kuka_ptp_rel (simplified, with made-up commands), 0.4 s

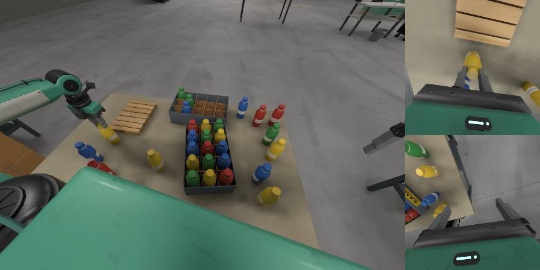R joints 137 75 -118 122 -71 99 -134, 432 -383 297, 0 0 -100, 0 -100 0, 110. L joints 87 101 -91 112 89 -86 19, 380 596 133, 0 0 -100, 14 -99 0, 28. Torso joints 582. Base. Head 18 51. Camera 125 24 587, 59 19 -78, 31 -95 0

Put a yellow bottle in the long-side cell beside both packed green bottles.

R: PTP_REL {A1 -0.04, A2 0.00, A3 -0.02, A4 -0.05, A5 -0.03, A6 -0.03, A7 -0.05}
L: PTP_REL {A1 2.28, A2 -2.11, A3 7.09, A4 -0.37, A5 3.08, A6 -8.86, A7 1.80}
L: GRIP(0.0)
